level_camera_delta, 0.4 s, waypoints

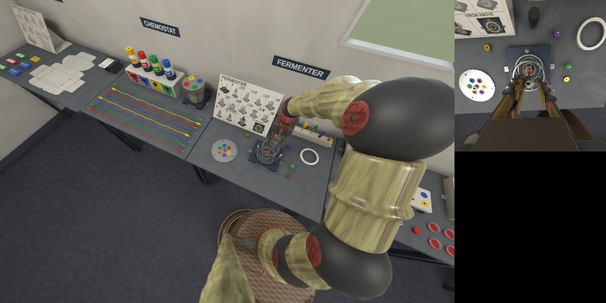R 258 742 416, 0 100 0, 90 0 -44, 31. Base. Camera 1722, 0 90 44, 100 0 0

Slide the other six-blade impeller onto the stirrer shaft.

R501520499500500501497 B500500500
